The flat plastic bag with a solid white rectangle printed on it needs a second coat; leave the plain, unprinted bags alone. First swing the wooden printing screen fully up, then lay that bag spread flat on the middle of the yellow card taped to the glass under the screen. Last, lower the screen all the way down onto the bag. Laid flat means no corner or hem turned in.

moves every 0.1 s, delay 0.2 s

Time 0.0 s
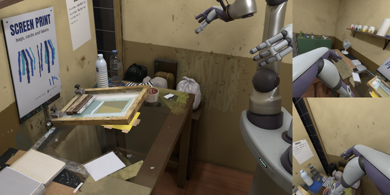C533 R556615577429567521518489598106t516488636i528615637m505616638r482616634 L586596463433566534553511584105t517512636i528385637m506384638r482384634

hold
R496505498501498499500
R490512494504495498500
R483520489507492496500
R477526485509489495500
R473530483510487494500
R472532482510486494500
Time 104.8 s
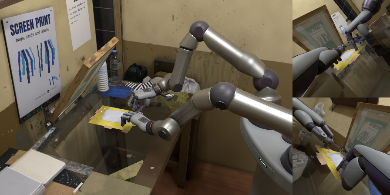C533 R481724561453587484418450471000t524549588i522552637m505536598r489531589 L480726524457585532560553440000t571395587i527402626m506398633r484404627

Ri500497499 L495488500498502498500
L498494500
hold
L500500500
hold
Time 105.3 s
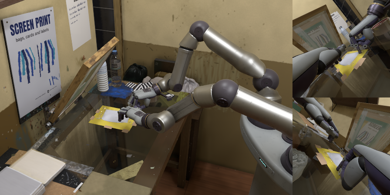C533 R481724561453587484418450471000t524549588i522552637m506536598r489531589 L478719524462588530560548436000t571395587i527402626m505398633r484404627

Li500499500
Lt499498499i501489501m500493501r500498501
Lt498496497i503465497m500472501r499489501
Ri500497499 Lt497495497i505449486m500453494r496461497
Lt492493496i505455481m500450484r495445484
Lt494495497i503477485m500464481r496455483
Lt494496498i501492492m500480485r497475483
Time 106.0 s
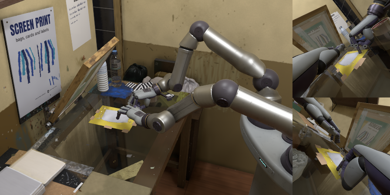C533 R481724561453587484418450471000t524549588i522552637m505536598r489531589 L478719524462587530560548436015t569391585i531359620m506361633r482378628

Lt497499500i500497497m500493493r499493493
Lt498504505i498515514m500510508r500499498
Lt498519512i494549532m500557526r503531520
Lt489534514i491584530m500606510r508587520
Lt475546506i492584513m500607481r510613489
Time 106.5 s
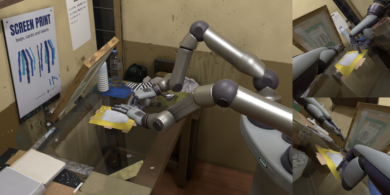C533 R481724561453587484418450471000t524549588i522552637m506536598r489531589 L478719524462587530560548436029t561387584i533346611m505336617r478343610

Lt467546494i495553500m500572460r507589464
Li498522496
Lt488516495i500506499m500509486
Lt494503496m500503494r500505490
L499500502t498502499i500504499r500503492
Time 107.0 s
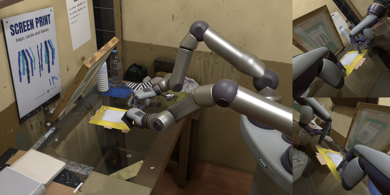C533 R481724561453587484418450471000t524549588i522552637m506536598r489531589 L478719524462587530560548436000t531447594i523444638m506461605r489464600

L497500509501499500500t498502499i500502499
L494500516502499499500t498502499i500503499
L492500521503499499500t499501499
L491500522503499499500
L492502521502499498500
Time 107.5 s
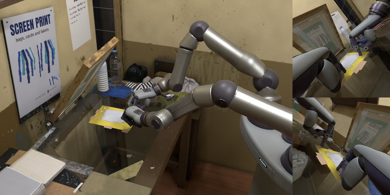C533 R481724561453587484418450471000t524549588i522552637m506536598r489531589 L476718529463587532561549438000t524451589i523447637m506464599r489469588

L493505516502499499500
L496508510
L499509504
L500508502
L500506501
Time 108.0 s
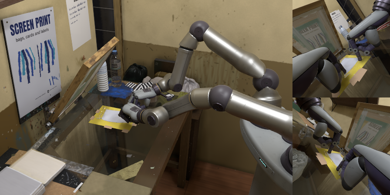C533 R481724561453587484418450471000t524549588i522552637m506536598r489531589 L472721538464587534563550440000t524451588i522448637m506464599r489469588

L500505500
L500504499
hold
L500501500
hold
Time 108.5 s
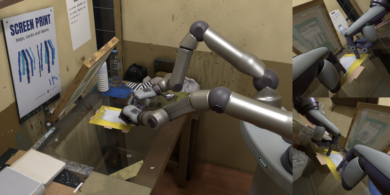C533 R481724561453587484418450471000t524549588i522552637m506536598r489531589 L473724538463586534563550441000t524451588i522448637m506464599r489469588

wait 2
L499501499
L499502497
L499502497
L499501497i500502499
L499501496
L499501496
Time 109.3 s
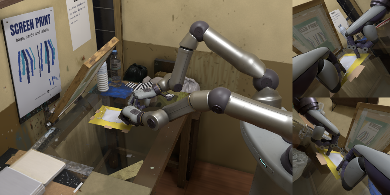C533 R481724561453587484418450471000t524549588i522552637m505536598r489531589 L472724537463586534563550440000t524451588i523447637m506464599r489469588

L499501497
L499501496i500503499
L499501496i500504499
L499501497
L499501497
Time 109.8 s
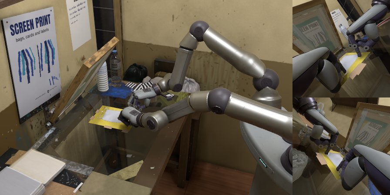C533 R481724561453587484418450471000t524549588i522552637m506536598r489531589 L472724535463587534563550440000t524451588i522448637m505464599r489469588

L498501496i500502499
L498501496
L499501496
L499501496
L499501496
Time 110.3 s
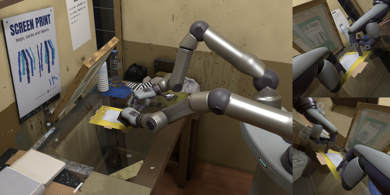C533 R481724561453587484418450471000t524549588i522552637m505536598r489531589 L471724533463586534563550440000t524451588i522449637m505464599r489469588

L499501497
Li500501499
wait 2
Ri500498499 L500500500
L500499499
L501498497
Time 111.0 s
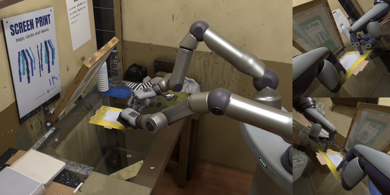C533 R481724561453587484418450471000t524549588i522552637m505536598r489531589 L471724532463587534563550441000t524451588i522448637m506464599r489469588

L502497495
L503497493i500499500
L504498492
R500500501 L504498492
R500498501 L504496492
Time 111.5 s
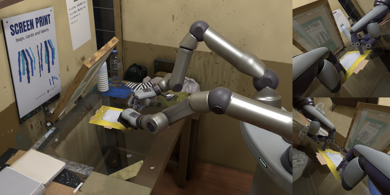C533 R481724561453587484418450471000t524549588i522552637m505536598r489531589 L472723530463587534563550440000t524451588i522449637m506464599r489469588

R500494500 L503491493
R498489500 L501487495
R492485501500499500500i500501500 L495483498500501499500
R485482502500498500500 L489480501500502500500
R479480502500496500500 L485479502500503500500
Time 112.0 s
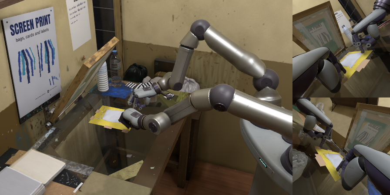C533 R481722561453587484418450471000t524549588i522550636m506536598r489531589 L474719526463586534563550441000t524451588i522448637m506464599r489469588

R474477503499496501500 L483479503500503500500
R472477503499496500500i500498500 L484482503500502500500
R473477503500496500500 L488485503501502500500
R477480503500496501500i500499500 L493491501
R481484502500497501500i500502501
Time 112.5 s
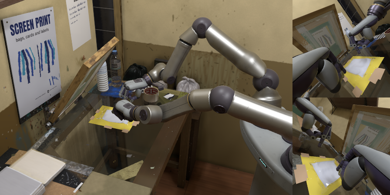C533 R469711563455587480420451466000t524549588i522551637m505536598r489531589 L466708527465587535560549437000t524451588i522448637m505464599r489469588

R489491502
hold
hold
hold
Rt500500503i500503501m500500501
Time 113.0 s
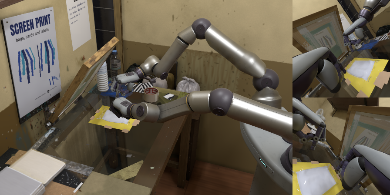C533 R461704564455587479422450463000t524549588i522552637m505536598r489531589 L464706527466587536560550437000t524451588i522448637m505464599r489469588

Rt499499517i502518504m500505506r500502506
Rt496481541i504540505m500528530r499513525
Rt494451545i505550501m500560538r497543543
Rt495444529i504544496m500564529r494575538
Rt497458508r494569520
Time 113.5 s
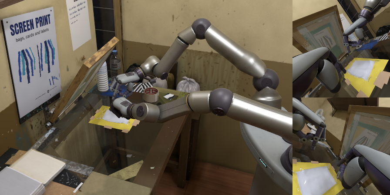C533 R461704564455587479422450463008t521541618i525580642m505551618r489537605 L464706528466587537560550437000t524451588i522448637m506464599r489469588

Rt499480498m500525500
Rt499492499m500513500r498517497
Rm500508500
Ri500501500
Rt500499500r500501500
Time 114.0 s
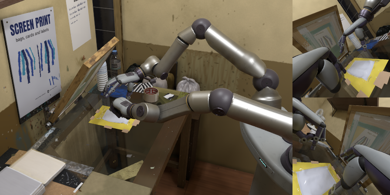C533 R461704564455587479422450463106t517489636i528614637m505614638r483614634 L464706528466587537560550437000t524451588i522448637m505464599r489469588

hold
R503495498500502500500t500511502i499495501m500495500r501494500 L504498497
R509487496500506500500t500516502i499489501m500489500r501488500 L512495490500498500500
R517478493500510501500t500512501i499487501m500489500r501488500 L522491481500496500500
R523471490500514502500t500509500i499489500m500489500r501488500 L531490474499495499500
R527466489500517501500t500508499i499491499m500489499r501488500 L535488469498494499500
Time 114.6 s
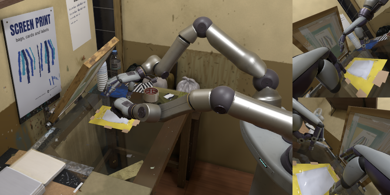C533 R463701563454587481420450466097t516497637i528609638m505610638r483610634 L466705525465586536560550438000t524451588i522448637m506464599r489469588

R529465488500518500500t500509499i499491499m500488499r501490500 L537487467499494499500
R527462487501518501500t500503500i500499500m500499500r500496500 L539487466499494499500
R522460487501517501500t501515499i499492500m500495500r500497500 L538487466499494498500
R514458487500515500500t500502500i500498500m500499500 L538486467499495498500
R504455487500514500500t501512499i499491500m500494500 L538486467498495499500
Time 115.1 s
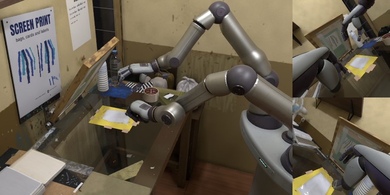C533 R476683558447584496416446492068t516510637i526594638m505594637r484594634 L485698508461587532567550445000t524451588i522448637m505464599r489469588

R496451485500513500500t500494500i500501500m500499500 L538487467498494499500
R491450485500511500500i500501500 L536488469499494498500
R489450485500510500500 L531489472500495498500
R488450487500510500500 L525491477500496499500
R485454490500509500500 L517494485499497499500
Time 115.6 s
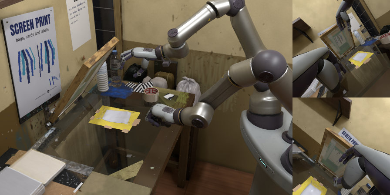C533 R477657551445583510418445514060t517514637i526590638m506591638r485592634 L506691490460588526573548452000t524451588i522448637m506464599r489469588

R480462496500507500500 L507498494
R474470501499504500500
R470477506
R470487509
R474497508
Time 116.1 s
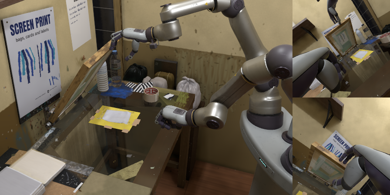C533 R469635547447583518421444526064t517511637i526591638m506592638r485592634 L513688483460588524576547455000t524451588i522448637m506464599r489469588

R479507507
R484514506
R488516504
R491513503
R494509502
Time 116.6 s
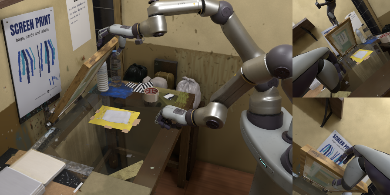C533 R455633552447583517421445526064t517511637i526591638m505592638r485592634 L513688483460588524576547455000t524451588i522448637m506464599r489469588

hold
hold
hold
R508506497500500499500t500506500i499494500m500495500r500494500
R517513495t500512500i499489500m500489500r501489500
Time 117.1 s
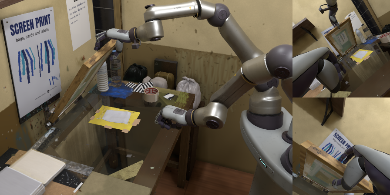C533 R451638553447583517421444526064t517511637i526591638m505592638r485592634 L513688484460588524576547455000t524451588i522448637m505464599r489469588

R525519492500500498500t500501500i500499500m500499500r500495500
R530525491t500506500i500499500m500502500
R532529490499501497500t501521496i499489498m500496499r500501500
R532531490499501496500t502535491i498479496m500487497r500495500
R532533490499500497500t502531490i498480495
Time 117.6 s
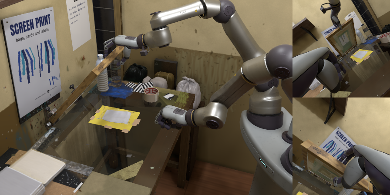C533 R462646549448584517420446526054t517517637i526587638m506588638r485586634 L513688483460588524576547455000t524451588i522448637m506464599r489469588

R530535491499500497500t502518494i499486497m500489498r501492500
R527536491499500496500t498475507i501511503m500503502r500498500
R526537492t498471509i501515504m500505503
R524539493500501497500i501513503r500502500
R522540493500501497500
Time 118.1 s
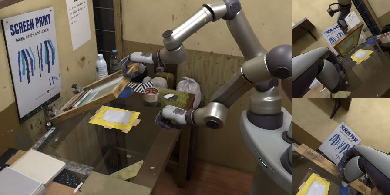C533 R477662544453587515418450527000t519552628i524565634m505573635r486579634 L513688483460588524576547455000t524451588i522448637m505464599r489469588

R520542493499500496500
R518542494
R515543495499500497500
R514544496499500497500
R512544497500500497500
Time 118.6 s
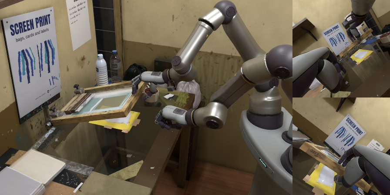C533 R490684540458589514415455528040t517524637i525580638m506580638r486580634 L513688484460588524576547455000t524451588i522448637m505464599r489469588

R509542497500500497500
R506536498
R505530498499500498500
R504522499
R502515500
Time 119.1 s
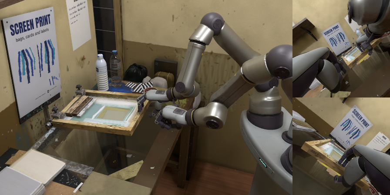C533 R497709538462592513413460529040t517524637i525580638m506580638r486580634 L513688484460588524576547455000t524451588i522448637m506464599r489469588

R501512500500500499500
R500511499
R500510499
R501508500
R501507500
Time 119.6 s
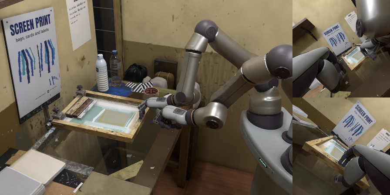C533 R498719537464593512412462529040t517524637i525580638m505580638r486580634 L513688484460588524576547455000t524451588i522448637m505464599r489469588

hold
hold
R503501499t500494500i501505500m500506501r499506500
R505494498t500488500i501513500m500513501r499511500
R508482497t500484500i502519499m500519500r499514500
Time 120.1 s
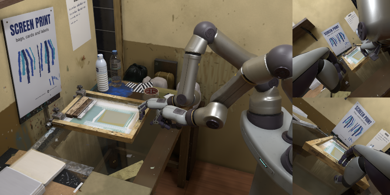C533 R498719537463592513413461529040t517524637i525580638m505580637r486580634 L513688483460588524576547455000t524451588i522448637m506464599r489469588

R513473496t500485500i501515500r499514500
R518466495i501508500m500508500r499510500
R521465494500500499500i500502500m500502500
R522464493
R521465493
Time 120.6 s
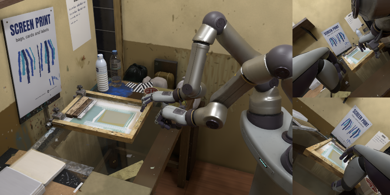C533 R505706535464592512412462529079t517504637i527600638m506600638r484599634 L513688484460588524576547455000t524451588i522448637m506464599r489469588

R518471494
R513479496
R507489498
hold
R500500500
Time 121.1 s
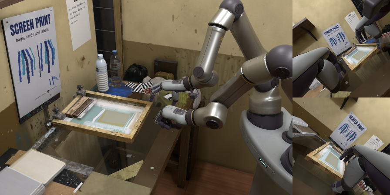C533 R514691532464593512412462529080t517503637i527600638m505600638r484600634 L513688484460588524576547455000t524451588i522448637m505464599r489469588

hold
hold
hold
hold
hold
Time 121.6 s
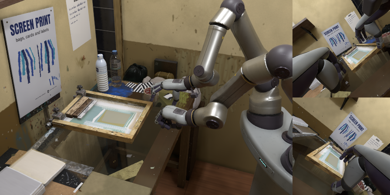C533 R515691532464593512412462529080t517503637i527600638m505600638r484600634 L513688484460588524576547455000t524451588i522448637m506464599r489469588

hold
hold
hold
